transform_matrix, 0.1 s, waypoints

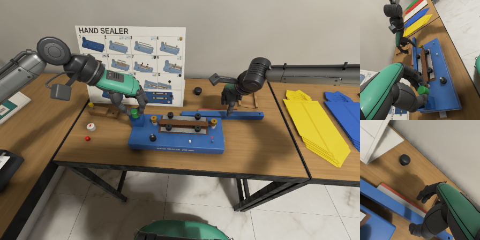R 572 -141 49, -14 -1 -99, 99 5 -14, 55, tips 15 12 124, 24 82 125, 7 82 125, -10 40 66, -22 40 59. L 443 172 150, 1 -1 -100, -29 96 -1, 13, tips 16 -32 124, 24 -61 125, 6 -59 125, -10 -43 56, -22 -42 51. Base. Head 4 43. Camera 151 6 494, 61 6 -79, 8 -100 -1
right matrix: -0.051 0.989 -0.139 0.572 0.999 0.051 -0.006 -0.141 0.001 -0.139 -0.990 0.049; gripper: 0.055; thumb: 0.015 0.012 0.124; index: 0.024 0.082 0.125; middle: 0.007 0.082 0.125; ring: -0.010 0.040 0.066; little: -0.022 0.040 0.059
left matrix: -0.956 -0.292 0.008 0.443 -0.292 0.956 -0.006 0.172 -0.006 -0.008 -1.000 0.150; gripper: 0.013; thumb: 0.016 -0.032 0.124; index: 0.024 -0.061 0.125; middle: 0.006 -0.059 0.125; ring: -0.010 -0.043 0.056; little: -0.022 -0.042 0.051
base: 0.000 0.000 0.000
head: 0.077 0.746

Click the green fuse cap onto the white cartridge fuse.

right matrix: -0.051 0.989 -0.138 0.573 0.999 0.051 -0.006 -0.141 0.001 -0.138 -0.990 0.050; gripper: 0.056; middle: 0.007 0.083 0.125; ring: -0.010 0.040 0.065; little: -0.021 0.040 0.059
left matrix: -0.974 -0.228 0.007 0.419 -0.228 0.973 -0.021 0.132 -0.002 -0.023 -1.000 0.138; gripper: 0.001; thumb: 0.017 -0.051 0.117; index: 0.022 -0.052 0.122; middle: 0.006 -0.050 0.121; little: -0.021 -0.040 0.052
head: 0.078 0.741
